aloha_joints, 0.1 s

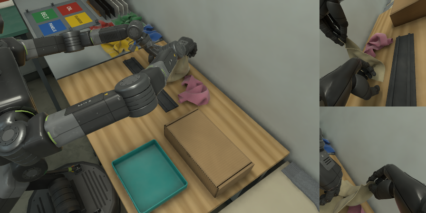R joints 110 16 -119 64 81 -17 38, 726 -19 162, 37 21 -91, 78 46 42, 0, tips 17 48 121, 27 55 126, 4 52 124, -13 48 122, -28 50 110. L joints 73 20 -56 65 70 -65 -15, 644 68 48, 2 -3 -100, -65 76 -4, 27, tips 15 -26 124, 21 -68 125, 4 -68 125, -12 -69 122, -27 -71 109. Torso joints 257. Base. Camera 152 -715 841, 35 55 -76, 84 -54 0
[1.269, 0.349, -0.978, 1.129, 1.219, -1.137, -0.265, 0.29, 0.015, -0.026, 0.124, 0.021, -0.068, 0.125, 0.004, -0.068, 0.125, -0.012, -0.069, 0.122, -0.027, -0.071, 0.109, 1.920, 0.284, -2.084, 1.116, 1.417, -0.289, 0.659, 0.00, 0.017, 0.048, 0.121, 0.027, 0.055, 0.126, 0.004, 0.052, 0.124, -0.013, 0.048, 0.122, -0.028, 0.050, 0.110, 0.257, 0.000, 0.000, 0.000]

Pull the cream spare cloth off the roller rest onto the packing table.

[1.269, 0.306, -0.980, 1.050, 1.255, -1.134, -0.379, 0.25, 0.015, -0.027, 0.124, 0.021, -0.067, 0.125, 0.004, -0.068, 0.125, -0.012, -0.068, 0.122, -0.027, -0.071, 0.109, 1.920, 0.284, -2.084, 1.116, 1.416, -0.289, 0.660, 0.00, 0.019, 0.070, 0.109, 0.020, 0.038, 0.118, 0.004, 0.045, 0.121, -0.013, 0.048, 0.122, -0.028, 0.050, 0.110, 0.257, 0.000, 0.000, 0.000]
